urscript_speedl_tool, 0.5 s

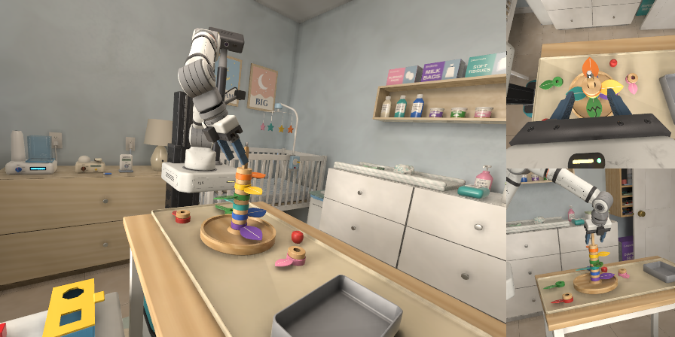R -39 76 637, 46 82 35, 60 0 -80, 62. Base. Camera 320, 2 16 99, 99 -10 0

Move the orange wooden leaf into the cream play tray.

speedl(in_tool([0.001, 0.001, 0.005, 0.00, 0.00, 0.00]), a=5)
rq_move(111)
set_base([0.000, 0.000, 0.000])
